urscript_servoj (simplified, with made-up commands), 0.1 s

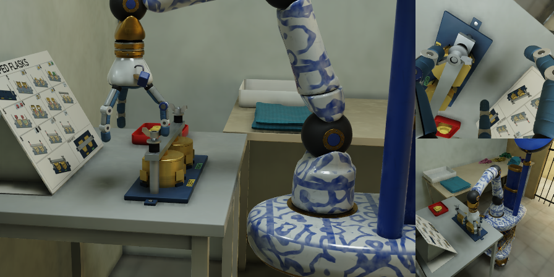R joints -11 13 8 90 -2 76 20, 476 129 148, 0 0 -100, 100 -2 0, 125, tips 0 -71 147, 60 35 147, -61 35 147. Torso joints 361. Base. Camera 222 1305 420, 8 -97 -24, -100 -8 2
servoj([-0.1858, 0.2354, 0.1411, 1.5760, -0.0377, 1.3350, 0.3524])
rq_move(31)
set_thumb([0.000, -0.071, 0.147])
set_index([0.060, 0.035, 0.147])
set_middle([-0.061, 0.035, 0.147])
set_torso([0.361])
set_base([0.000, 0.000, 0.0000])

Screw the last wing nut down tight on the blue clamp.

servoj([-0.1929, 0.2467, 0.1436, 1.5620, -0.0401, 1.3376, 0.3618])
rq_move(30)
set_index([0.061, 0.035, 0.147])
set_middle([-0.062, 0.035, 0.147])
set_base([0.000, 0.000, -0.0001])
